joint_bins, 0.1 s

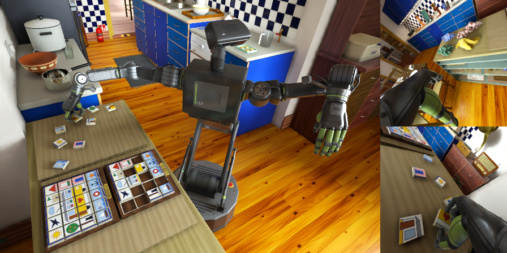R joints 119 119 -109 81 93 -62 -30, 253 -697 38, 0 0 -100, 99 -17 0, 26, tips 16 19 107, 16 76 108, 7 44 64, -10 41 57, -21 41 52. L joints 51 108 -14 115 106 -83 19, 325 429 312, 0 0 -100, -100 0 0, 96, tips 15 12 123, 21 -106 124, 4 -106 125, -13 -107 122, -28 -104 102. Torso joints 328. Base. Camera 1016 185 813, -75 -23 -62, -32 95 4

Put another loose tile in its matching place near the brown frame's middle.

123 131 131 150 116 130 155 30 128 128 128 128 128 128 128 128 128 128 128 128 128 128 128 128 128 128 128 128 128 128 255 128 128 128 128 128 128 128 128 128 128 128 128 128 128 128 128 128 128 128
